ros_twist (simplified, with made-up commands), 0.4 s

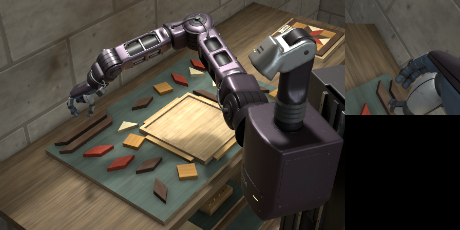R 434 -498 1019, 0 0 -100, 87 -49 0, 25, tips 13 22 104, 20 60 105, 5 60 105, -8 33 55, -18 33 49. Base. Camera 537 761 1924, -23 -77 -60, -95 30 -1

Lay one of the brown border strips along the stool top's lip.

twist: {linear: {x: -0.011, y: -0.177, z: -0.149}, angular: {x: -0.01, y: 0.00, z: -0.49}}
gripper: {position: 0.033}
thumb: {thumb_x: 0.000, thumb_y: 0.000, thumb_z: 0.000}
index: {index_x: 0.000, index_y: 0.000, index_z: 0.000}
middle: {middle_x: 0.000, middle_y: 0.000, middle_z: 0.000}
ring: {ring_x: 0.000, ring_y: 0.000, ring_z: 0.000}
little: {little_x: 0.000, little_y: 0.000, little_z: 0.000}
cmd_vel: {linear: {x: 0.000, y: 0.000}, angular: {z: 0.000}}
